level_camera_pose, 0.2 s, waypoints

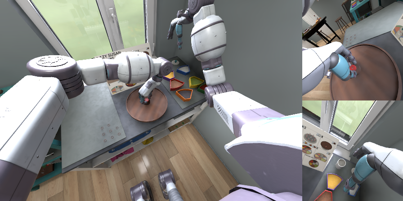R 160 349 715, 1 100 0, -37 1 93, 119, tips 21 -14 152, 30 130 154, 6 130 155. L -33 582 398, -1 100 0, 70 1 72, 21, tips 18 -35 153, 34 -77 156, 8 -76 155. Base. Head -22 56. Camera 672, 0 83 55, 100 0 0
R540587429501600500463501593119t500500500i500500500m500500500 L492645349499600500570501572021t500500500i500500500m500500500 B500500500 E500500

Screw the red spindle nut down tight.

R540587429500600500463500593119 L492646350499600500569500572033t503503500i499493499m501491498 E501500
